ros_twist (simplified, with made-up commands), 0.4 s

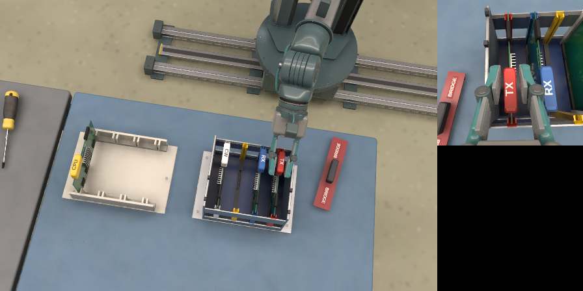R 861 -148 120, 75 -1 -67, -1 -100 0, 23. Base. Camera 1265 -276 1182, -38 -2 -92, -14 99 4

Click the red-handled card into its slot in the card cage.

twist: {linear: {x: 0.000, y: 0.000, z: 0.000}, angular: {x: 0.00, y: 0.00, z: 0.00}}
gripper: {position: 0.023}
cmd_vel: {linear: {x: 0.000, y: -0.006}, angular: {z: 0.000}}
